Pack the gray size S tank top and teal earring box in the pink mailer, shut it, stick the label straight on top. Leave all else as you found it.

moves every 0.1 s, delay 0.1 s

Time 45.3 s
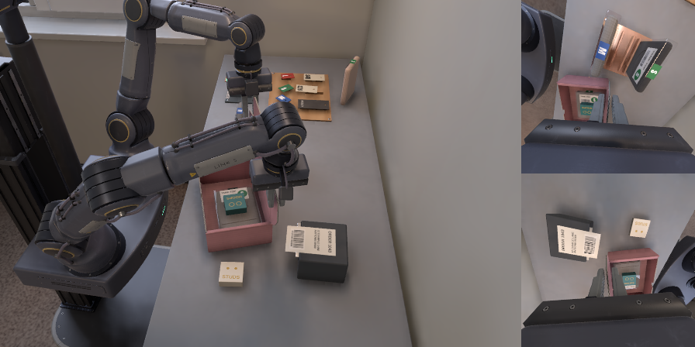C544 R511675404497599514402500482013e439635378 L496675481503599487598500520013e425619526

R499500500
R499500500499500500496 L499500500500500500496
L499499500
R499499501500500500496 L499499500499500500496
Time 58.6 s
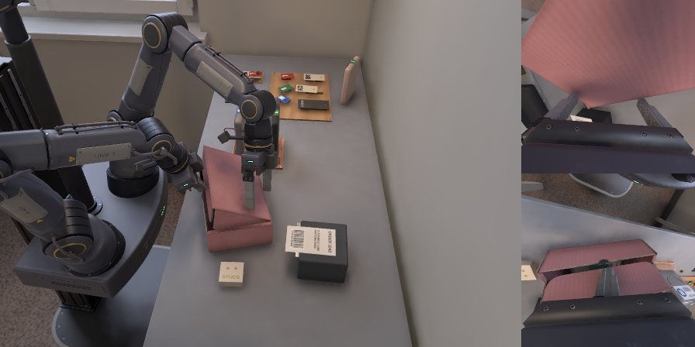C544 R466696436530591527473481594000e388618377 L502699429501592461535536587109e443623499

R498503500499500505500 L497507499505500500500
R498502500500500504500 L497507499504500500500
R498500499500500502500 L497508499505500500500
R496498499 L497510499506501500500
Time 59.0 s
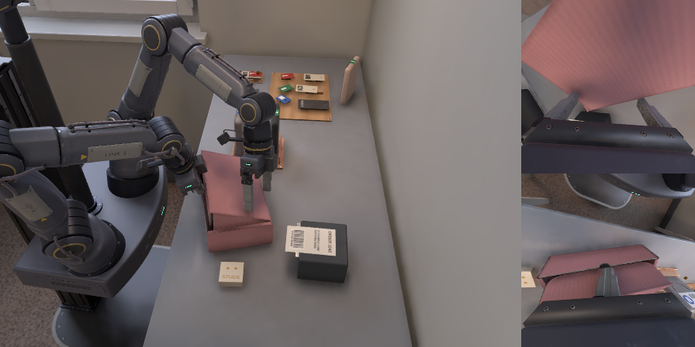C544 R465698435521594526475480595000e392618378 L502700429501594466537531587109e443623497

R492494498 L496511499507501500500
R489490498 L496511499507501500500
R488486498 L496512499507501500500
R490482499 L496512499506501500500
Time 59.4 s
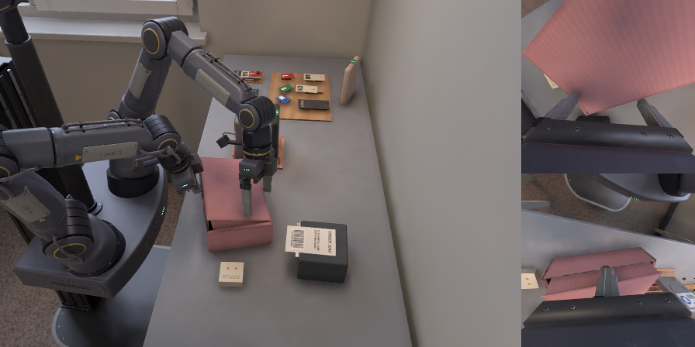C544 R462696434521594526475480595000e389618377 L501702429501596474540524588109e443624494

R494482499 L497510499
R497485500 L497508500
R498490501 L497506500
R499494500 L497506500
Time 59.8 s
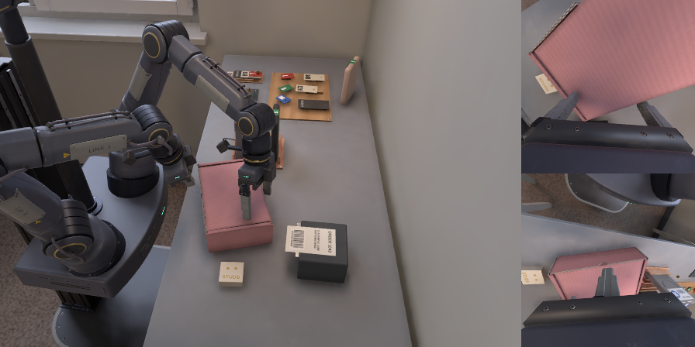C544 R460689434521594526475480595000e384619375 L501705429501598478542520589109e444625491

R499497500
hold
hold
hold
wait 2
